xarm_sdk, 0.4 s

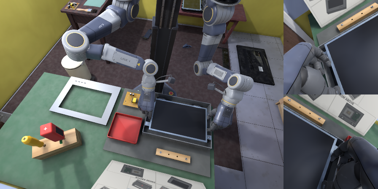R 456 -55 906, 2 15 -99, 99 -17 -1, 29, tips 13 17 124, 15 78 126, 6 43 74, -10 40 66, -21 39 60. L 498 227 909, -2 -16 -99, -99 14 0, 29, tips 13 -17 124, 14 -78 125, 6 -43 75, -10 -40 66, -22 -39 60. Base. Camera 760 -86 1576, -52 -3 -86, -8 100 1
right.set_servo_cartesian([456.0, -54.6, 905.8, -179.7, -8.7, 80.4])
right.set_gripper_position(255)
right.move_thumb(12.6, 16.7, 124.5)
right.move_index(14.5, 77.7, 125.8)
right.move_middle(6.4, 43.3, 74.2)
right.move_ring(-10.0, 40.1, 66.3)
right.move_little(-21.3, 39.0, 59.9)
left.set_servo_cartesian([497.6, 226.8, 909.0, 180.0, -9.2, -98.2])
left.set_gripper_position(255)
left.move_thumb(12.7, -16.7, 123.9)
left.move_index(14.3, -77.7, 125.2)
left.move_middle(6.4, -43.3, 74.5)
left.move_ring(-9.8, -40.2, 66.2)
left.move_little(-21.5, -39.0, 60.1)
base.move(0.0, 0.0, 0.0)

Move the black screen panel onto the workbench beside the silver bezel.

right.set_servo_cartesian([455.5, -45.6, 924.9, -179.7, -9.8, 81.3])
right.set_gripper_position(251)
right.move_thumb(25.7, 17.1, 124.5)
right.move_index(18.5, 77.4, 125.7)
right.move_middle(5.7, 43.3, 73.8)
right.move_ring(-9.8, 40.2, 66.6)
right.move_little(-21.0, 38.8, 60.3)
left.set_servo_cartesian([495.7, 216.2, 926.0, 180.0, -9.9, -99.4])
left.set_gripper_position(250)
left.move_thumb(26.1, -16.6, 124.9)
left.move_index(19.4, -75.6, 126.1)
left.move_middle(6.3, -43.3, 74.6)
left.move_ring(-9.9, -41.0, 66.1)
left.move_little(-21.3, -39.1, 60.1)
base.move(0.1, -0.2, 0.0)
